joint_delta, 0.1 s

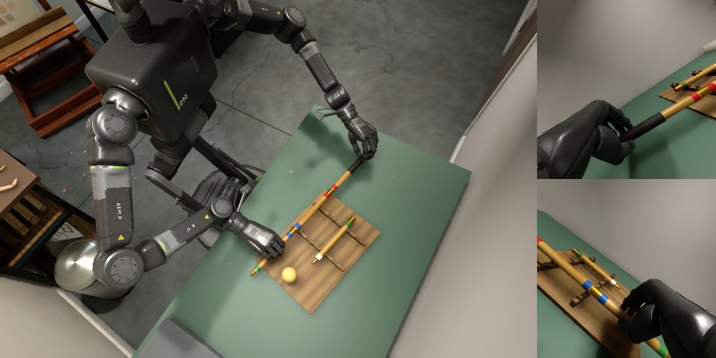R joints 40 58 -93 117 -26 -67 110, 410 -238 837, 42 -1 -91, 90 -12 41, 11, tips 15 32 124, 21 59 126, 3 56 125, -13 54 121, -27 54 109. L joints 39 45 -69 80 28 1 41, 552 168 836, 36 -40 -84, -79 36 -50, 14, tips 13 -33 124, 22 -64 127, 3 -62 126, -11 -47 117, -28 -55 110. Torso joints 376. Base. Camera 607 -461 1860, -28 37 -89, 90 42 -11

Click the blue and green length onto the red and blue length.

R517414509477537448459489t505542478i499476489m502488494r501495498l500500500 L599533366427526596562486t505475490i499513496m501511495r500501500l500500500 B500500500
